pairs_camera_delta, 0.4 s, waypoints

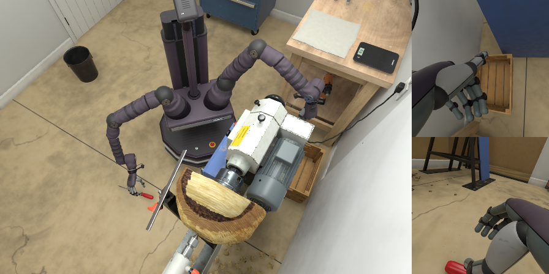R -472 389 1979, 41 70 59, -34 71 -61, 50, tips 15 9 140, 22 74 141, 4 74 140, -12 75 136, -28 78 121. L 567 -139 1616, -2 4 100, -16 -99 4, 0, tips 71 -109 89, 19 -32 123, 5 -34 124, -10 -33 119, -27 -42 114. Camera 2053, -3 -48 -88

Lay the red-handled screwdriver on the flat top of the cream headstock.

R: position x=-1 y=+4 z=+9 rotation rx=+0.1 ry=-0.1 rz=+0.3 grip=+1 thumb thumb_x=+0 thumb_y=+0 thumb_z=+0 index index_x=-1 index_y=+1 index_z=-1 middle middle_x=+0 middle_y=+1 middle_z=+0 little little_x=+0 little_y=+0 little_z=+0 | L: position x=+0 y=+1 z=+0 rotation rx=+0.0 ry=+0.0 rz=+0.0 thumb thumb_x=+0 thumb_y=+0 thumb_z=+1 index index_x=+0 index_y=+0 index_z=-1 middle middle_x=+0 middle_y=+0 middle_z=+0 ring ring_x=+0 ring_y=+0 ring_z=+0 little little_x=+0 little_y=+0 little_z=+0
